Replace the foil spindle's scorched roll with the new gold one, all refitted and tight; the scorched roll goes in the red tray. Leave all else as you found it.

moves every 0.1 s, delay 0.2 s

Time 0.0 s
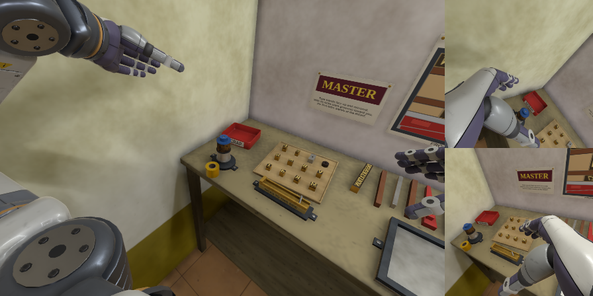C536 R571554302438567541550494586096t515488623i521606624m504606625r487607622l472604602e626576208 L473523355573551546555495417096t515512623i521394624m504394625r487393622l472396602e386549309

hold
R500498500 L500498500
R500492500e500492500 L500492500e500492500
R500483500e500483500 L500484500e500483500
R500476500e500476500 L500476500e500476501
R500472500e500473502 L500471499e502474504
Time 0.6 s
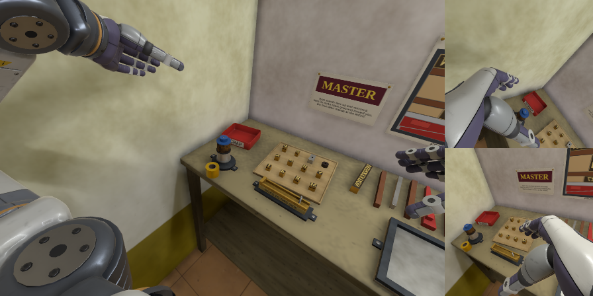C536 R571553302438567541550494586096t515488623i521606624m504606625r487607622l472604602e626575208 L473523355573551546555495417096t515512623i521394624m504394625r487393622l472396602e387549309

R500473500e500474502 L500472500e502475504
R500475500e500476501 L500475501e501477502
R500477500e500477500 L500478500e500477500
R500476500e500476500 L500476500e500476500
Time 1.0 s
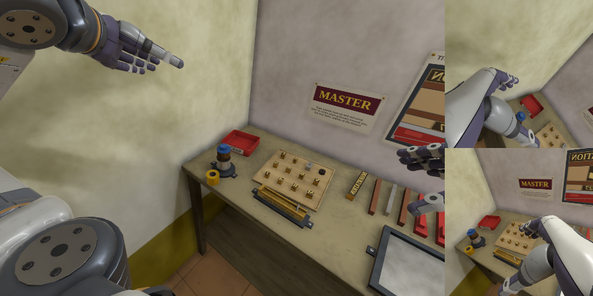C536 R571552302439567541550494586096t515488623i521606624m504606625r487607622l472604602e626576208 L473522355573551546555495417096t515512623i521394624m504394625r487393622l472396602e387550311

R500476500e500476500 L500476499e500476500
R500480500e500479498 L500480500e498477497
R500488500e500485497 L500487500e496482493
hold
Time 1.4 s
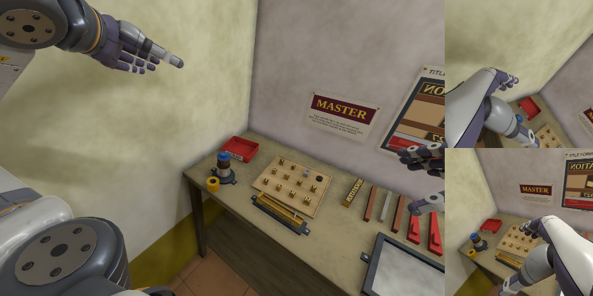C536 R571552302438567541550494586096t515488623i521606624m504606625r487607622l472604602e626575208 L473522355573551546555495417096t515512623i521394624m504394625r487393622l472396602e387549310

hold
hold
hold
hold
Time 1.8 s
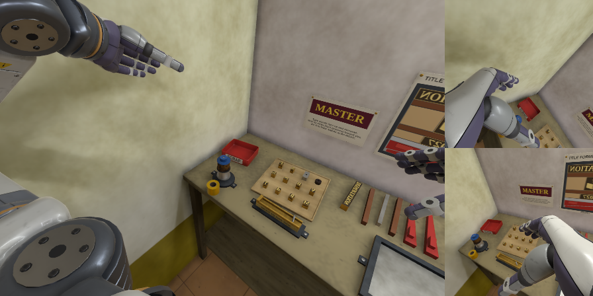C536 R571554302438567541550494586096t515488623i521606624m504606625r487607622l472604602e626576208 L473523355573551546555495417096t515512623i521394624m504394625r487393622l472396602e386549309

L500500500
B500500492
B500500475
B500500457
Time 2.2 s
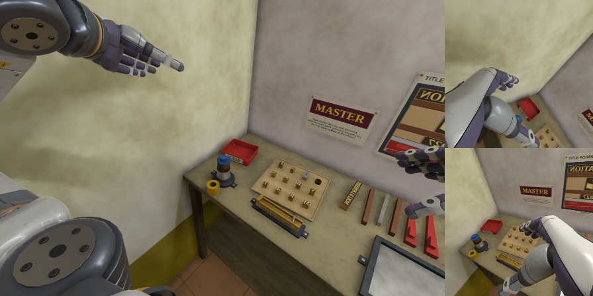C536 R571554302438567541550494586096t515488623i521606624m504606625r487607622l472604602e626576208 L473523355573551546555495417096t515512623i521394624m504394625r487393622l472396602e386549309

B500500446
B500500445
B500500452
B500500467
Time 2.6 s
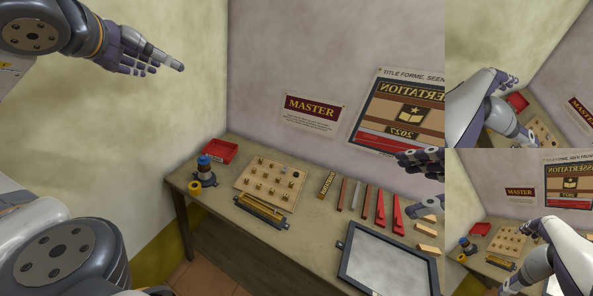C536 R571554302438567541550494586096t515488623i521606624m504606625r487607622l472604602e626576210 L473523355573551545555495417096t515512623i521394624m504394625r487393622l472396602e384549307

B500500486
hold
hold
hold
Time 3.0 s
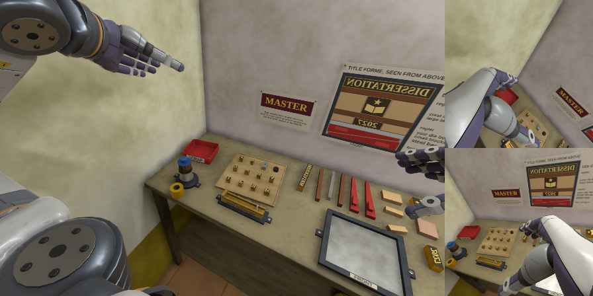C536 R571554302438567541550494586096t515488623i521606624m504606625r487607622l472604602e625576208 L473523355573551546555495417096t515512623i521394624m504394625r487393622l472396602e386549309

hold
hold
hold
Li501500500r500511501l500502501
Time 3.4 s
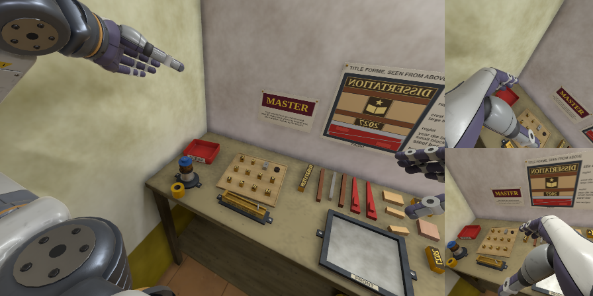C536 R571554302438567541550494586096t515488623i521606624m504606625r487607622l472604602e626576208 L473523355573551546555495417096t515512623i521394624m504394625r487393622l472396602e386549309

Li502500500m501500500r500542494l502524507
Li502500500m502500500r502563467l506554496
Lr503550448l507561468
Ll505538455
Ll501511465
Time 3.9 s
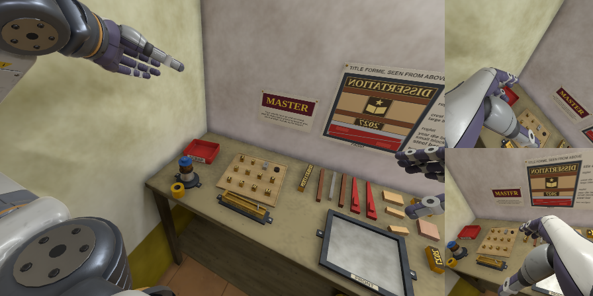C536 R571554302438567541550494586096t515488623i521606624m504606625r487607622l472604602e626576208 L473523355573551546555495417096t515512623i523395624m505394625r488438613l474424609e387549309

Ll500500486
Lt500499500i501501500m500501500r500500495l500499494
L499507505499501502500t500488501i500515501m500512500
L498518513497502506500i500515501
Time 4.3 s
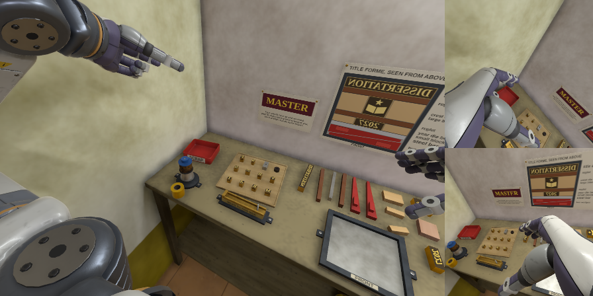C536 R571554302438567541550494586096t515488623i521606624m504606625r487607622l472604602e626576208 L473523355573551546555495417096t515512623i523394624m506394625r490460571l478462563e386549309

L496530521495503511500t500486501i500513500m500512500
L495539527494504514500t500495500i500504500m500505500
L494545531493504516500t500495500i500502500m500505500
L494548533493504516500t500495500i500503500m500502500
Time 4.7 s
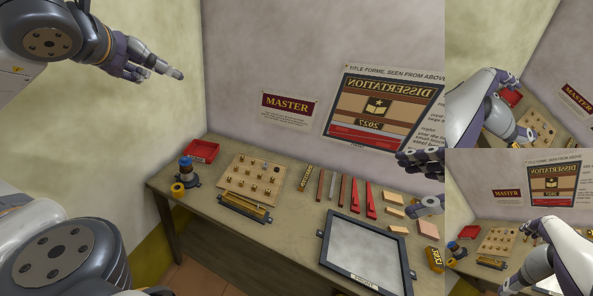C536 R571554302438567541550494586096t515488623i521606624m504606625r487607622l472604602e626576208 L472530360570558542554496416077t515500624i523410625m506406625r490460566l478461560e385549306

L495549533493504517500t500486500i500507500m500506500r500499498l501499498
L495549533493505517500t500494500i500502500m500503500r500499499l500500499
L495549534493505517500t500503500i500497500m501501500r500500501e507497516
L495548534493504517500r500500501l500500501
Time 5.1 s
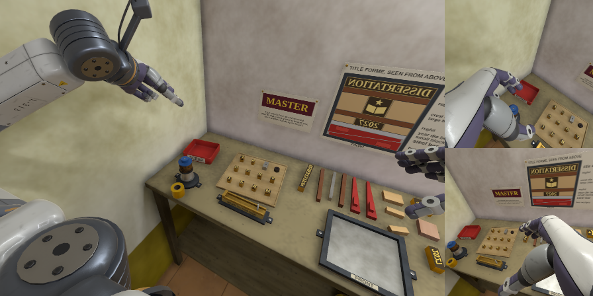C536 R571554302438567541550494586096t515488623i521606624m504606625r487607622l472604602e626576208 L469549372557576531549499413063t515491624i523415625m506411625r490460566l479461559e384547304

L496549533493504517500m500499500
L496549533492505517500
L496550534492505517500
L495550534493504517500
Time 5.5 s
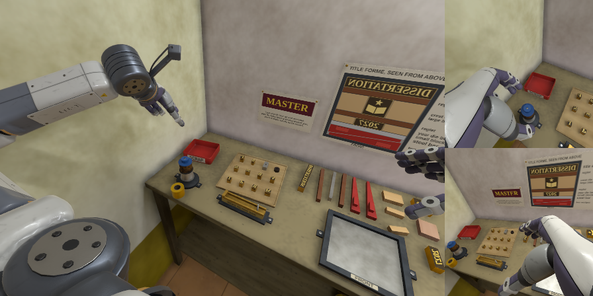C536 R571554302439567541550494586096t515488623i521606624m504606625r487607622l472604602e626576208 L467570385539590519543501410066t515494625i523412625m507412625r490460566l479461559e388546312

L496549533494504517500
L496546531494504516500
L497540527494504514500
L497534522495503512500
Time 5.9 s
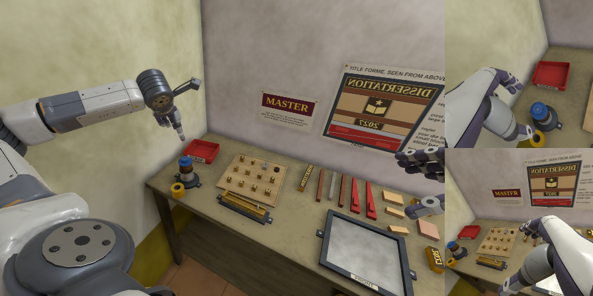C536 R571554302439567541550494586096t515488623i521606624m504606625r487607622l472604602e626576208 L464590398517598507536501407067t515494625i523412625m506412625r490460566l479461560e396549324

L498522514497502508500
L499510507
hold
hold
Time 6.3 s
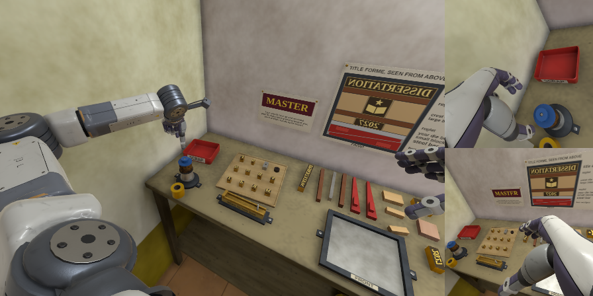C536 R571554302439567541550494586096t515488623i521606624m504606625r487607622l472604602e626576207 L462605407500600500531499405067t515494625i523412625m506412625r490460566l479461560e403556332

hold
hold
hold
L500503499500504500500
L501507499500508500500
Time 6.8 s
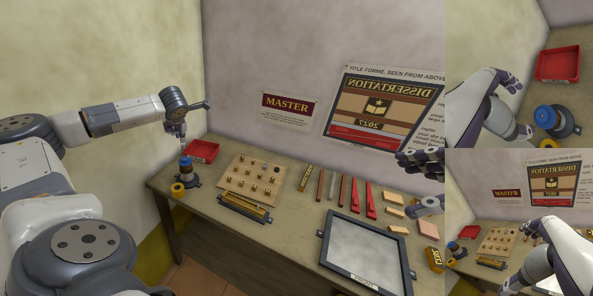C536 R571554302438567541550494586096t515488623i521606624m504606625r487607622l472604602e626576208 L462605408500600500531500405067t515494624i523412625m506412625r490460566l479461560e403556333

L501512498500513500500
L501515498500516500500
L500517498500518500500
L500518499500519499500
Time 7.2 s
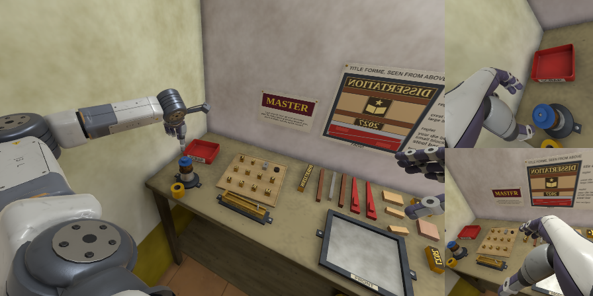C536 R571554302438567541550494586096t515488623i521606624m504606625r487607622l472604602e626576208 L462608407500600500519500402067t515494625i523412625m506412625r490460566l479461560e401554330

L500518499500519499500
L501517499500518500500
L501517498501518500500
L501517498501517500500
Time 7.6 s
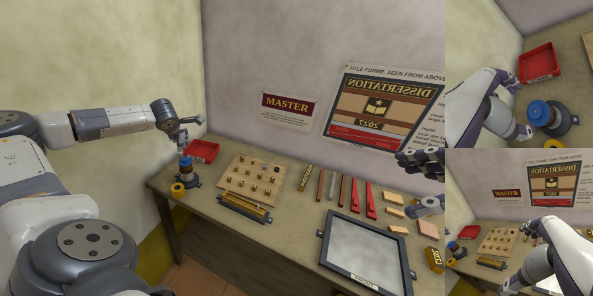C536 R571554302438567541550494586096t515488623i521606624m504606625r487607622l472604602e626576208 L463616407500600500493500400067t515494625i523412625m506412625r490460566l479461560e399552328

L500516499500512500500
L500515500499507500500
L500510500
hold
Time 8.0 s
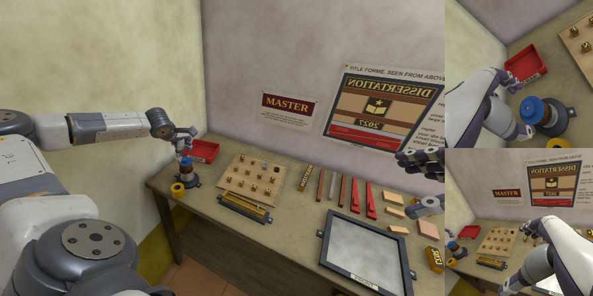C536 R571554302438567541550494586096t515488623i521606624m504606625r487607622l472604602e626576208 L463621406499600500474500404067t515494624i523412625m506412625r490460566l479461560e398551327

hold
hold
L501504500t500495500i500505500m500505500
L501509500
L501511499i500505500m500505500
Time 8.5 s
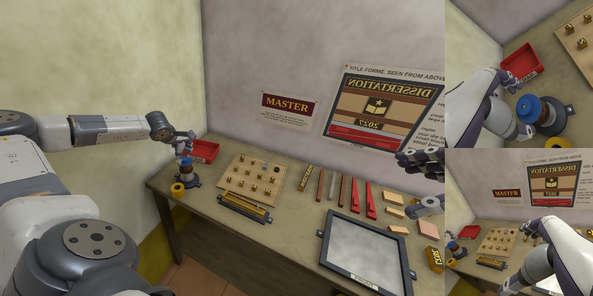C536 R571554302438567541550494586096t515488623i521606624m504606625r487607622l472604602e626576208 L463624406500600500471500404067t515494624i523412625m506412625r490460566l479461560e399551327

L501510499t500496500i500505500m500505500
L501507500t500496500i500505500m500505500
L500505500t500496500i500505500m500505500
Lt500496500i501500500m500505500
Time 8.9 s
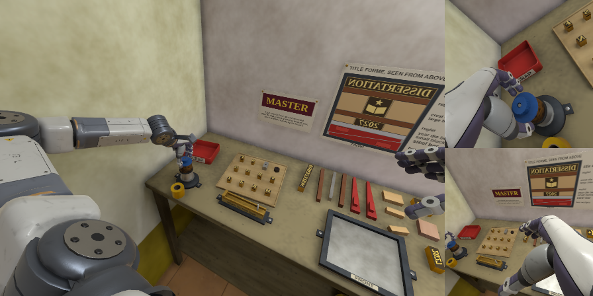C536 R571554302438567541550494586096t515488623i521606624m504606625r487607622l472604602e626576208 L463628406500600499471499404054t515488625i523419625m506419625r490460566l479461560e399552328

Lt500501500i500499500m500505500
Lt500490499i499506500m500505499r500500499l500500499
L500501500500498500500t501478496i499512499m500510497r500500497l500500497
L500501500500488500500t502468492i499516497m500515495l501500497
L499501500500474500500r500500497
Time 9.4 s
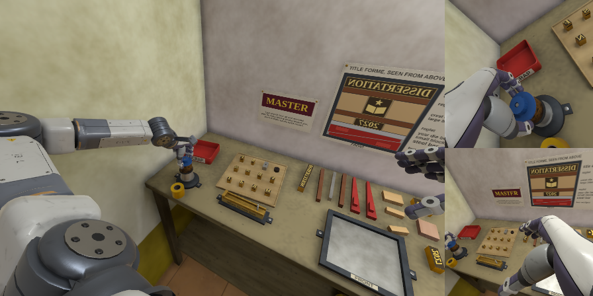C536 R571554302438567541550494586096t515488623i521606624m504606625r487607622l472604602e626576208 L463629406500600500471500404049t515486624i524420625m506423626r490460566l479461559e399552328

L499501500500459500500t503468492i498517497m500518495r500500497l501499498
L499501501500448500500l500500498
L500500501500443500500r500500497l500500498
L500501500500441501500r500500497l500500498e535531528
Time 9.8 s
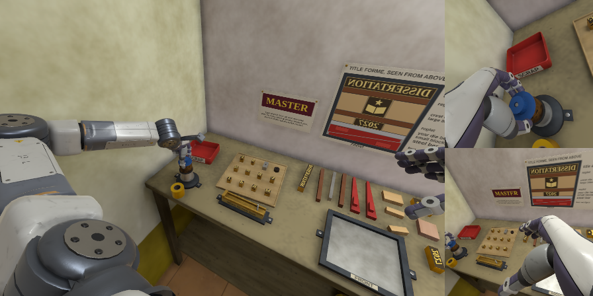C536 R571554302438567541550494586096t515488623i521606624m504606625r487607622l472604602e626576208 L463629406500600500503500400046t515483624i525422625m506423625r490460562l479460556e402556331

L500501500500441501500
L500500500500445501500t503468491m499517495r500499497l500499498
L500500499500464501500
hold
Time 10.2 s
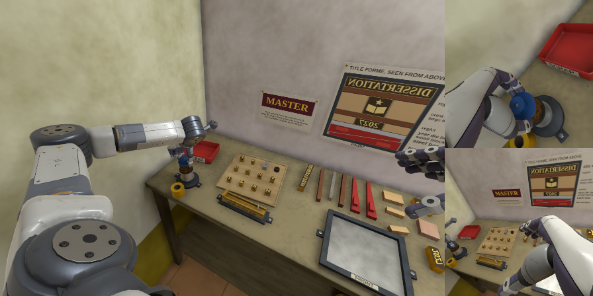C536 R571554302438567541550494586096t515488623i521606624m504606625r487607622l472604602e626575208 L463628406500600500574500433046t515484624i525423625m507424625r491460559l479460553e415567341

Lt504468492r499499499l500499499
L500500499499500500500
hold
Li497516497r500498499
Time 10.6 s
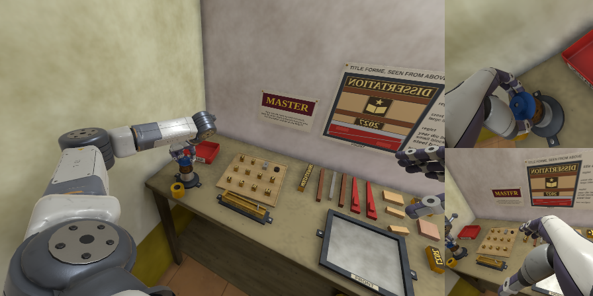C536 R571554302438567541550494586096t515488623i521606624m504606625r487607622l472604602e626575208 L463628406500600501591501460045t516484624i525423625m506424625r490459557l478459552e421571345

hold
Lt501483497i499508499m500509498r500499500
L499500500t499500500i501500500m500501500r500501500
L498499500t500502500i500498500m500498500
L497498501t500504500i500496500m500496500r500501500
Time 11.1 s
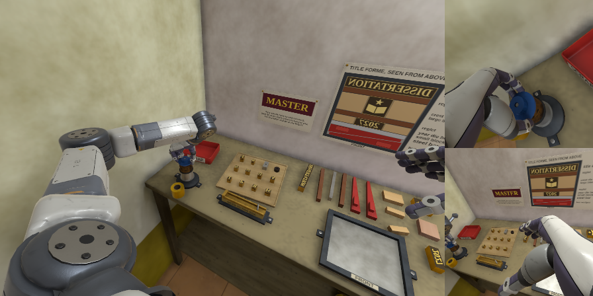C536 R571554302438567541550494586096t515488623i521606624m504606625r487607622l472604602e626575208 L463628406500600500592500460046t516484624i525423626m506423625r490457556l478458551e422571345

L496497507500501500500t500508500i499492500m500491500r500501502l500501501
L493498518501503500500t499506500i499494500m500494500r500503503l501503503
L490500524501504500500i499497500r500501506l501502505
L487501524500505500500t500498500l500500504
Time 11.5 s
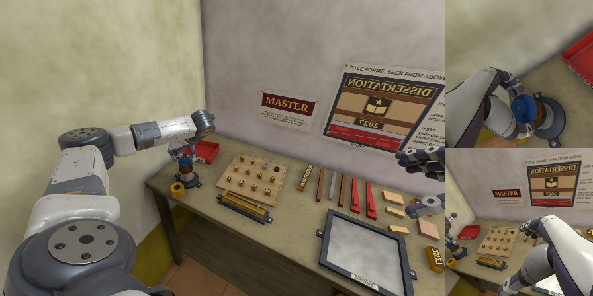C536 R571554302438567541550494586096t515488623i521606624m504606625r487607622l472604602e626576208 L462628408500600500591500459061t516493625i525416626m506417626r490459557l478459552e421571345

L483501519500505500500t500493500r500501503l500500503
L478500511500505500500t499490500r500500502
L475500502500505500500t497488500r500500502l500500502
L475500492500505501500t493488500r500500502
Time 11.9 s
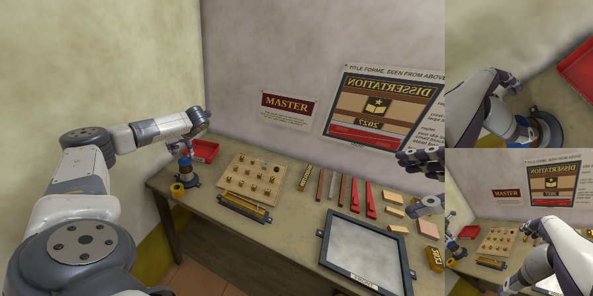C536 R571554302438567541550494586096t515488623i521606624m504606625r487607622l472604602e625575208 L456628417500600500588500452068t520499624i524415626m506415626r490460563l478461557e420570344

L480501483500506501500t489490500r500500502l501500502
L490502476500506500500t487496500r500500502l501500501
L501502475500506500500t490502500
L511501479500506500500t493506500
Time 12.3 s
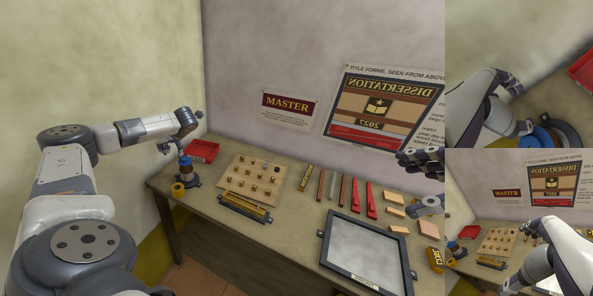C536 R571554302438567541550494586096t515488623i521606624m504606625r487607622l472604602e626576208 L449627413500600500585500447053t517483624i524415626m506415626r490460565l479461559e415567341

L518501484499506500500t496509500
L523500491499506500500t499511501
L525500500500506500500t503512501
L525500509500505500500t506511501
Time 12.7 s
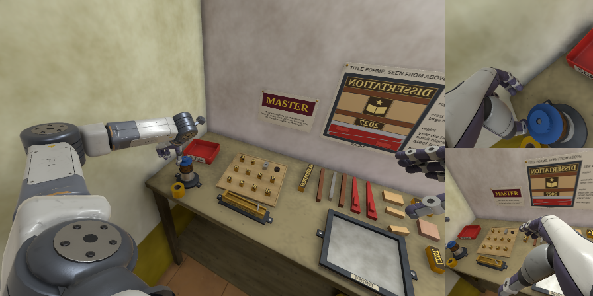C536 R571554302438567541550494586096t515488623i521606624m504606625r487607622l472604602e626576208 L453628406500600500581500441052t507482623i524415626m506415626r490460566l479461559e410564338

L521500516500505500500t510508501
L514501522500504500500t513502501
L504501525500504500500t513497501
L495500525501505500500t510493501
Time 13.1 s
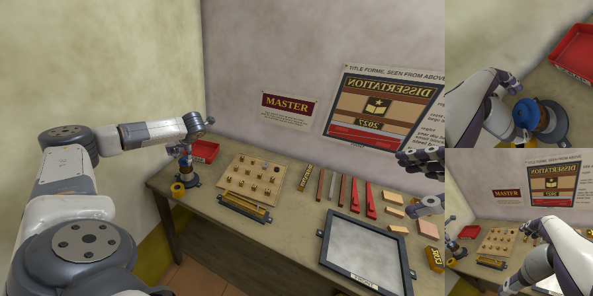C536 R571554302438567541550494586096t515488623i521606624m504606625r487607622l472604602e626576208 L461627410499600500575500434069t508499624i524415626m506415626r490460566l479461559e415567342

L487500520501505500500t506490500
L481500514501505500500t502488500
L477500506500505500500t498488500
L476500496500505500500t495490500
